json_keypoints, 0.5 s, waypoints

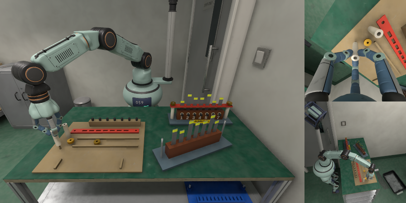R 577 -341 106, 1 -1 -100, -29 96 -1, 14, tips 0 -15 146, 13 8 146, -13 8 146. Base. Camera 1039 66 493, -88 1 -47, 1 100 0
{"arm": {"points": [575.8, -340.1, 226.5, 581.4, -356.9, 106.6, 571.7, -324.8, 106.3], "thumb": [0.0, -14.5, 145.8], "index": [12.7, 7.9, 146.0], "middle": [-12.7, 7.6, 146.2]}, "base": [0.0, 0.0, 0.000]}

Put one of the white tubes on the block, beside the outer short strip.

{"arm": {"points": [622.0, -169.1, 277.2, 610.2, -175.9, 157.5, 608.5, -156.0, 158.2], "thumb": [0.0, -2.9, 139.6], "index": [-1.3, -2.1, 137.0], "middle": [2.9, -1.8, 137.1]}}
